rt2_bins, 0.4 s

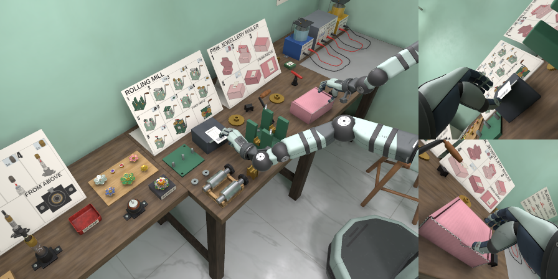R 597 -24 117, 30 -3 -95, 95 -10 30, 50, tips 13 8 105, 18 70 105, 4 71 105, -11 71 102. L 692 478 106, 73 -2 -68, -68 0 -73, 29, tips 13 -19 104, 18 -61 105, 3 -61 105, -10 -61 103. Base. Camera 75 1064 996, 54 -43 -72, -64 -77 -2

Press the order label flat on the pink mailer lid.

0 131 125 128 129 124 139 123 128 131 128 128 124 128 128 124 128 128 124 128 131 129 124 128 128 128 162 128 128 128 128 128 128 128 128 128 128 128 128 128 128 128
